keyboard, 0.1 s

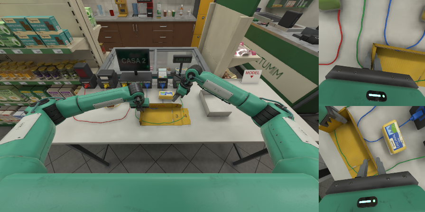R 97 499 483, -37 93 5, 29 6 96, 26. L -118 574 440, 1 98 18, 100 -1 1, 6. Base. Head 0 50. Camera 597, 0 77 64, 100 0 0

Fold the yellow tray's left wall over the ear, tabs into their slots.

R> d2 r1 w2 k2 e8 L> a5 x1
